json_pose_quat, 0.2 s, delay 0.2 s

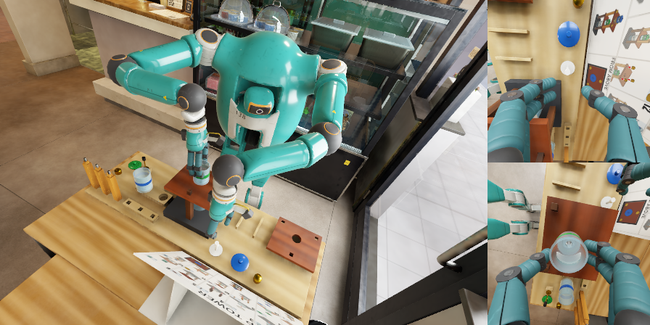R 428 -94 238, -1 13 -99, 100 7 0, 46, tips 0 -33 145, 12 30 147, -12 30 147. L 569 22 163, 0 0 -100, 98 -20 0, 38, tips 0 28 146, 12 -27 146, -12 -27 147. Base. Camera 923 95 751, -74 -9 -67, -25 96 15
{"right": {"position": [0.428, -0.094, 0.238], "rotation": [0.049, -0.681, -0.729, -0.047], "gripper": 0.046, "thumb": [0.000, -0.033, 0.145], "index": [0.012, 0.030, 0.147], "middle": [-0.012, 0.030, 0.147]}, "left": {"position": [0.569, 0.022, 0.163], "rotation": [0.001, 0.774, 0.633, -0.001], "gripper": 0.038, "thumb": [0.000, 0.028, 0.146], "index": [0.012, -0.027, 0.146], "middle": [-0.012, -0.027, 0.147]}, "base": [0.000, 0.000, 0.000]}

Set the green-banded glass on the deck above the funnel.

{"right": {"position": [0.428, -0.094, 0.233], "gripper": 0.031, "thumb": [0.000, -0.019, 0.143], "index": [0.012, 0.020, 0.144], "middle": [-0.012, 0.019, 0.145]}, "left": {"gripper": 0.039, "index": [0.012, -0.027, 0.147]}}
